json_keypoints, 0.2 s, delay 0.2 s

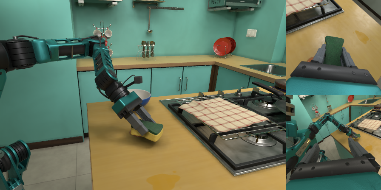R 380 -75 1280, -29 90 -32, 96 28 -8, 94. L 495 333 953, 75 2 -66, 3 -100 0, 48. Camera 742 -168 1272, -44 83 -35, 88 47 2
{"right": {"points": [414.5, -183.6, 1317.6, 325.1, -91.1, 1284.1, 434.2, -59.2, 1275.4]}, "left": {"points": [404.7, 330.7, 1032.5, 495.8, 298.7, 953.6, 494.0, 366.7, 953.4]}}

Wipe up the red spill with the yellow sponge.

{"right": {"points": [414.5, -183.7, 1317.5, 325.2, -91.2, 1284.1, 434.3, -59.3, 1275.4]}, "left": {"points": [395.0, 315.9, 1029.3, 491.2, 314.0, 950.5, 470.2, 375.7, 950.3]}}
